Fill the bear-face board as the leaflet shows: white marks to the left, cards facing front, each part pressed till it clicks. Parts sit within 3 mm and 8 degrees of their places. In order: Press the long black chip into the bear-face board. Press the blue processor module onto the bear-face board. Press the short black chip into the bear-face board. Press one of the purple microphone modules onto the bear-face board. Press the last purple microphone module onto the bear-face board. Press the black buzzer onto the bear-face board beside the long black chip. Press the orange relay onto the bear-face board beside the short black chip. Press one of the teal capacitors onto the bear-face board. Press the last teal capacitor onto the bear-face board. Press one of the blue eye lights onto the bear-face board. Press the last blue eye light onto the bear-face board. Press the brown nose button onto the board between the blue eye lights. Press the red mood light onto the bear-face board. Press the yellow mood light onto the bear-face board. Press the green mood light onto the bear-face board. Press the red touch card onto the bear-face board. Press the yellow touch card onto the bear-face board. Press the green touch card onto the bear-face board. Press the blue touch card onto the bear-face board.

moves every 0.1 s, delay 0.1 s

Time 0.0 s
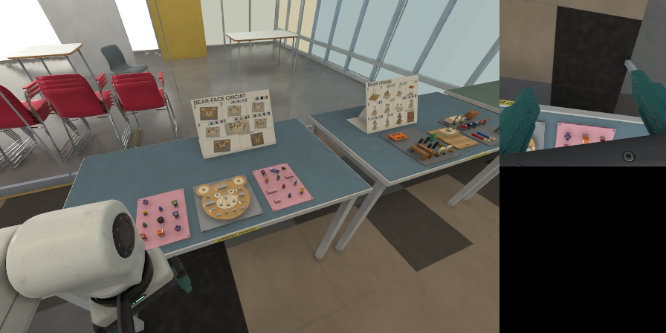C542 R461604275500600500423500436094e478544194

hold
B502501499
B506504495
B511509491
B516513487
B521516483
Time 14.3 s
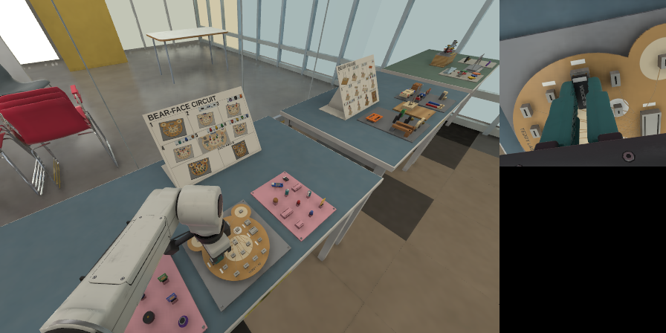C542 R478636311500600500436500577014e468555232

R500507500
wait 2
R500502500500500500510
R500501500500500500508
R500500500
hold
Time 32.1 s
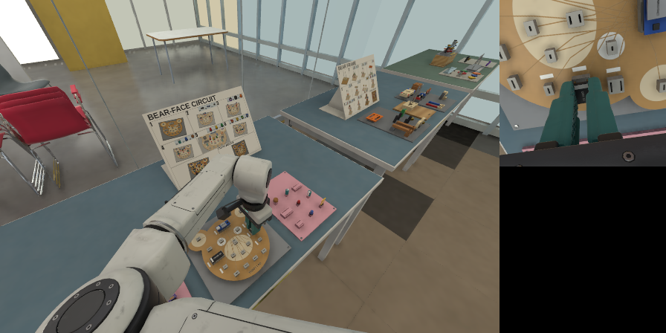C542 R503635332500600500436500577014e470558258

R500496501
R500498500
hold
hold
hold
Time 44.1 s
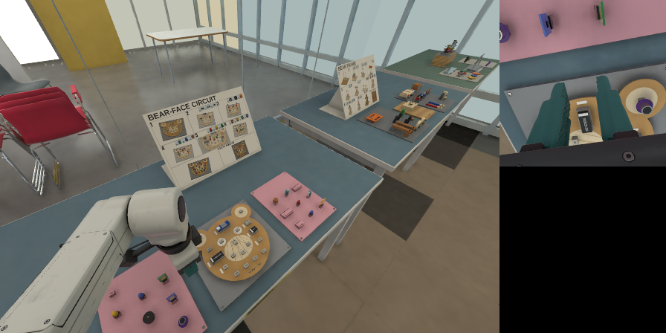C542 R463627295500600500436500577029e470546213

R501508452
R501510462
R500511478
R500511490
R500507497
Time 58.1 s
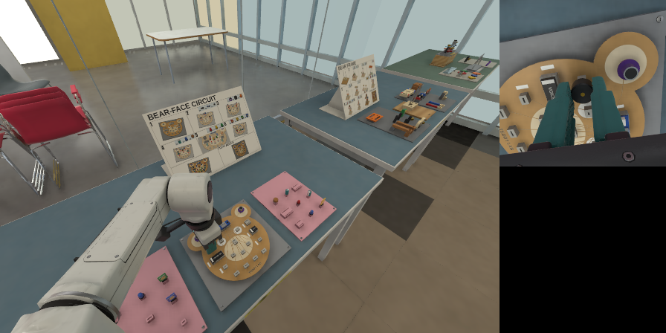C542 R472634317500600500436500577021e467553237

R500506500
R500507500
R500509500
hold
hold
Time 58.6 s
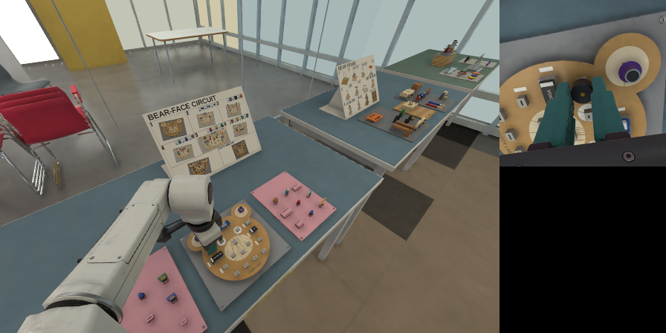C542 R472635317500600500436500577021e467554238

hold
R500501500500500500510
R500500500500500500509
R500499500
hold
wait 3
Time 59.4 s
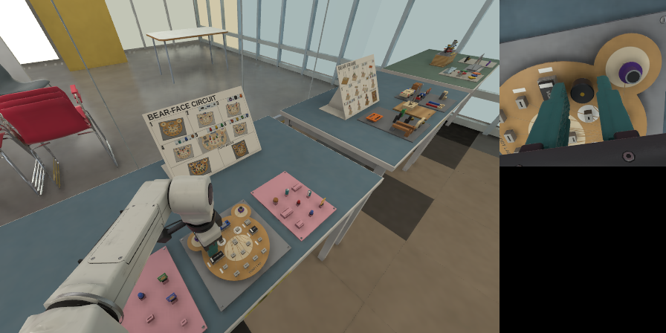C542 R472635317500600500436500577030e467554238

hold
R500495500
R500489498
R497484492
R494483484
R489485471
R484488460e502487460
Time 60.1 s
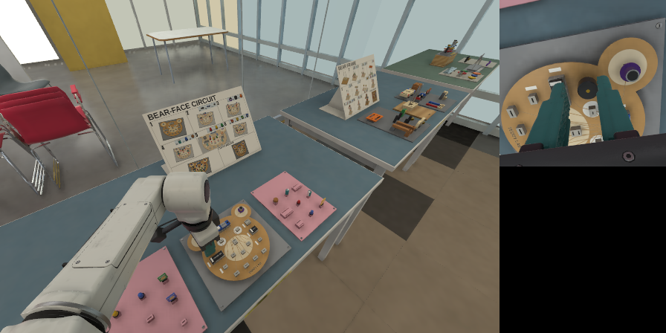C542 R470629312500600500436500577030e467550230

R481492453e505487454
R481496451
R481499450
R480500451
R480503452
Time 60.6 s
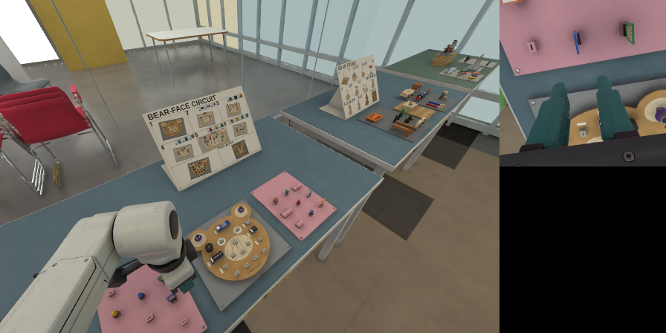C542 R460626287500600500436500577030e472546206

R482505454e516496464
R485509461e514497471
R488511470
R493512483
R497510492
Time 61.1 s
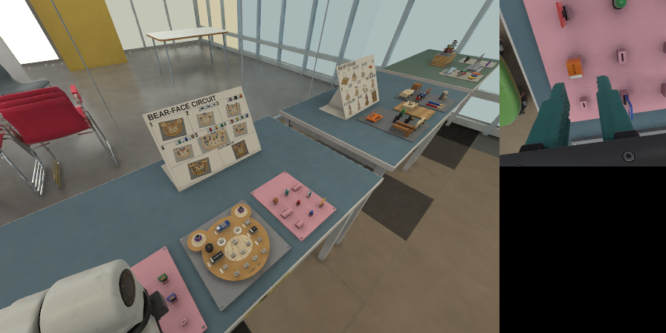C542 R452630267500600500436500577030e479546193

hold
hold
hold
R500508500
R500515500
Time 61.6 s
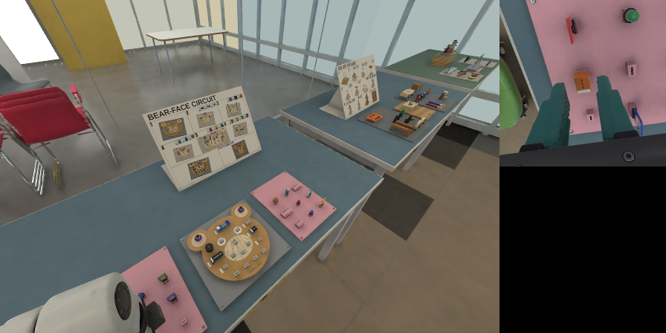C542 R452633266500600500436500577030e479547193

R500516500
R500511500
R501506500
hold
hold
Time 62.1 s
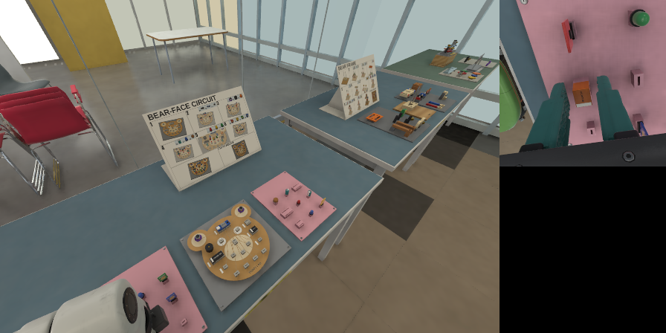C542 R452639266500600500436500577030e479551194

R500499500500500500470
hold
hold
hold
hold
hold
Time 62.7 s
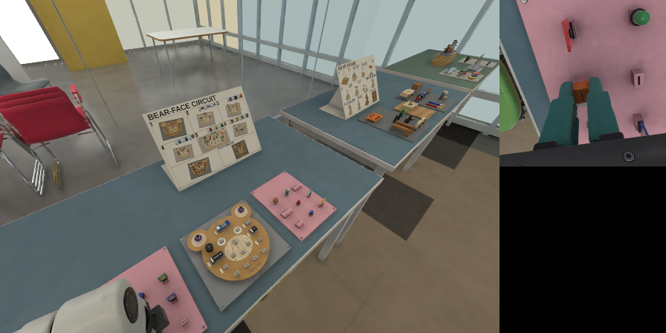C542 R452638266500600500436500577014e479551194

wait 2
R500496500
R500492500
R501485501500499500500
R503481503500496500500
R507480510500487500500e496490503
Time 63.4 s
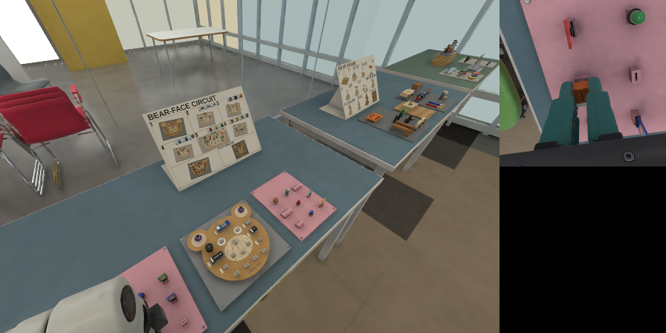C542 R452634266500600500435500576014e479548193

R511483518500478500500e494494508
R516487525500470500500e492500514
R519489529500464500500e492505517
R520491531500462500500e491507521
R520493531500462500500e492510522
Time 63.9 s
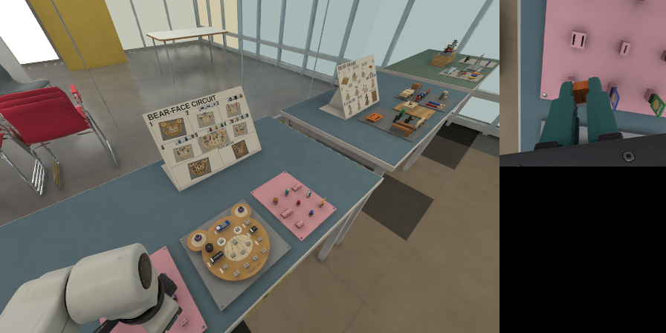C542 R460627278500600500407500536014e475548200

R520495530500461500500e493513523
R521496531500461500500e493512525
R521497531500461499500e493512527
R520497531500461500500
R520498530500461500500
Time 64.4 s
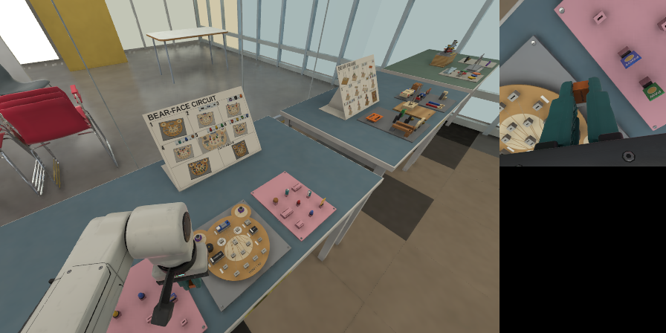C542 R470624294500600500406500467014e471555214

R520499531500462500500
R520500530500462500500
R520500530500461500500e500514531
R521500531500461500500e501514532
R520501531500461500500e503515533
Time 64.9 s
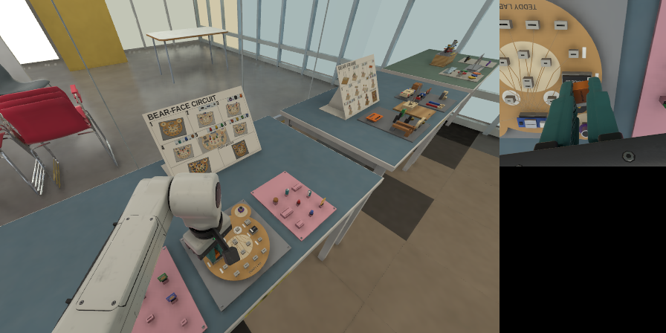C542 R480624310500600500449500414014e471563230

R521502531501461500500e505517532
R520503530501461500500e507517532
R520504530500462500500e508517533
R520505531500462500500e510516533
R520506529500463500500e512516531
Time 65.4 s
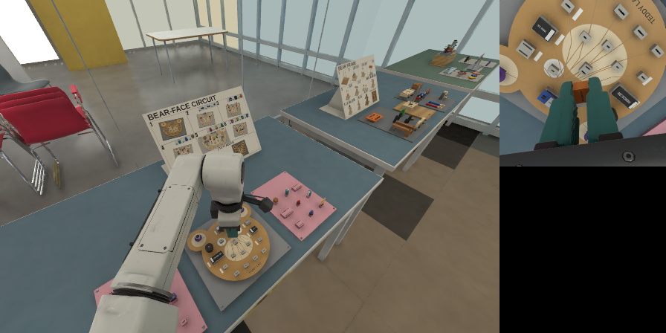C542 R491626327501600500517500401014e474572248

R518508526500466501500e512515528
R514510522500472501500e511514522
R511512517501479500500e510512516
R506512509501488500500
R502511503
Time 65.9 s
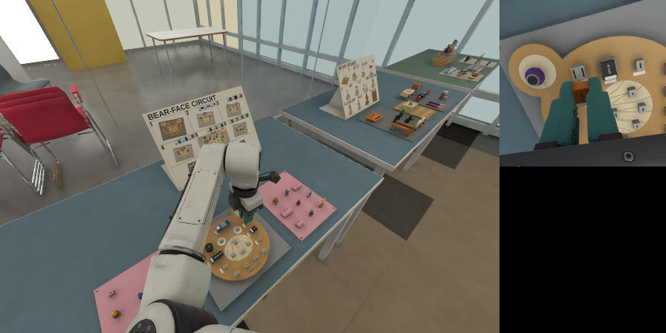C542 R498631338500600500563500422014e480578258

hold
R500502500
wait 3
R500500500
R500501500
R500503500
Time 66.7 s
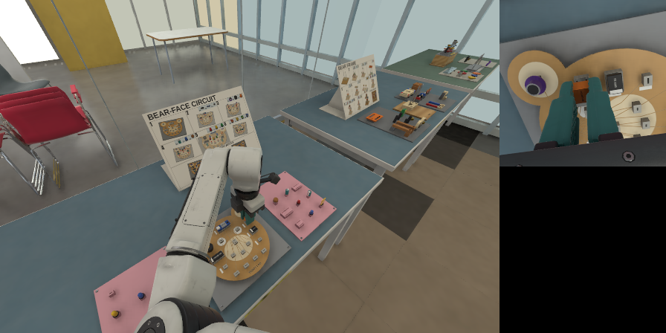C542 R498633339500600500564500423014e480579258

R500504500
R500505500
R500506500
R500507500
R500508500
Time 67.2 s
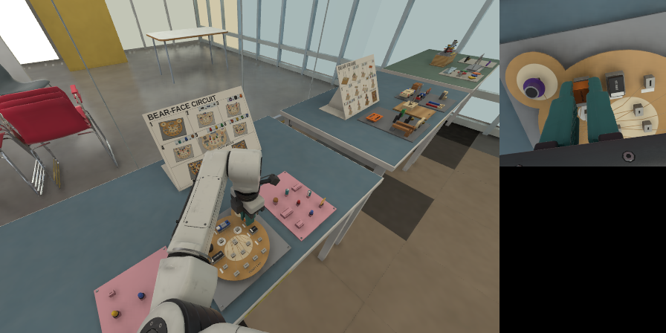C542 R498635339500600500564500423014e481580258

hold
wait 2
R500501500500500500510
R500500500500500500508
R500499500
hold
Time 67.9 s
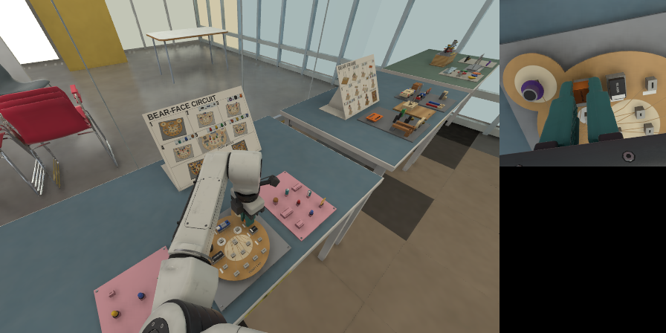C542 R498636339500600500564500423015e481580258

hold
hold
hold
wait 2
R501494500
R502487501500500500506
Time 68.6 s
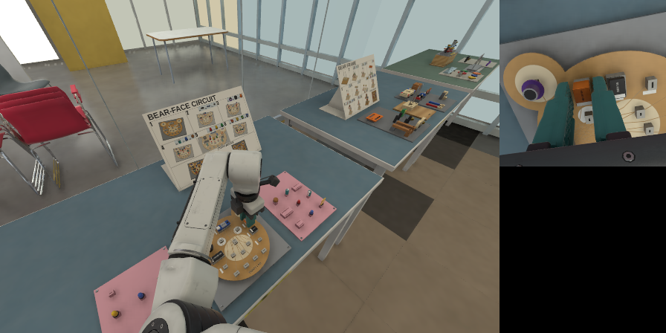C542 R498636339500600500564500423022e481580258

R506481504
R512479510e498490515
R523482521e503490528
R534487530e509493539
R541492535e515495545
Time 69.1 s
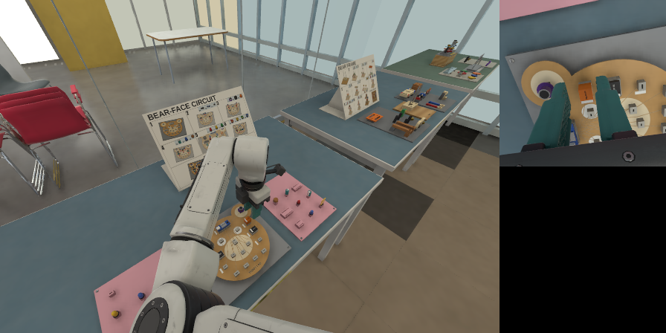C542 R506627345500600500564500423028e482576269

R544496537e520496546
R544500537e524497545
R542503536e526497542
R536507532e525498536
R530510525e522500527
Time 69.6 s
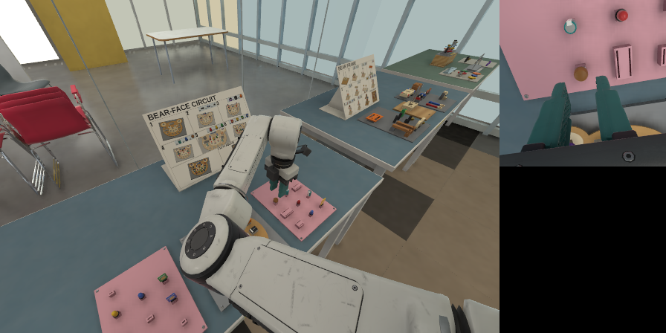C542 R527626365500600500564500423028e493574292

R518511515e514502515
R508510507
R501507502
hold
hold
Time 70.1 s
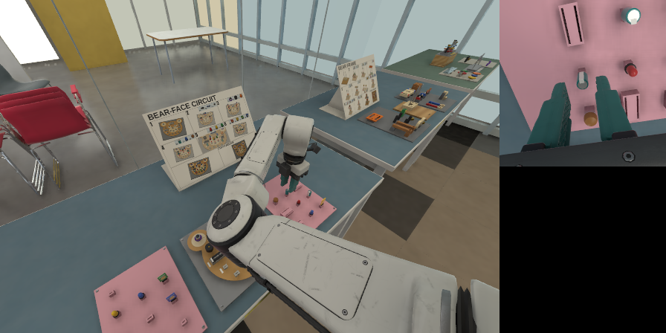C542 R534631371500600500564500423028e498575296

hold
R501505500
R501511500
R500515499
R499514499
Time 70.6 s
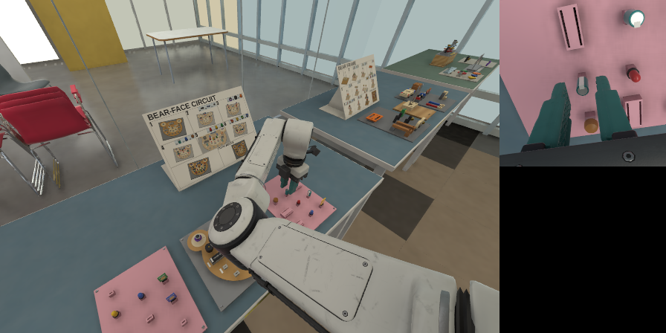C542 R534635371500600500564500423028e499577296

R500511500
R501507500
R500504500
hold
hold
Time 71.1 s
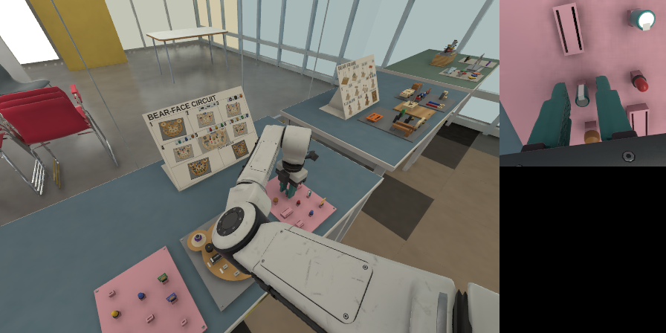C542 R534638371500600500564500423028e499579295

R500499500500500500472
hold
hold
hold
hold
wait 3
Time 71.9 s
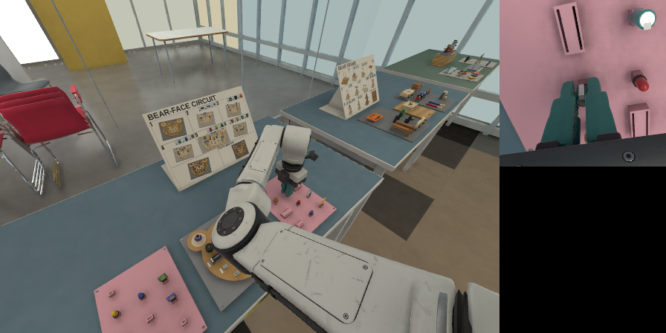C542 R534638371500600500564500423012e499579295

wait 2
R501496500
R500491499
R499485499500501500500
R498481497500504500500e493490500
R494481491500512500500e487489495
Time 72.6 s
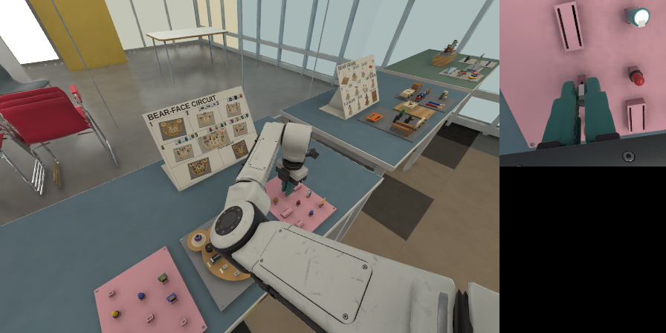C542 R534634370500600500563500422011e498576295

R488484484500521500500e482491488
R483488478499530500500e479492482
R480489475499535500500e477491478
R479492473499537500500e477491475
R479494472499538500500e478491473
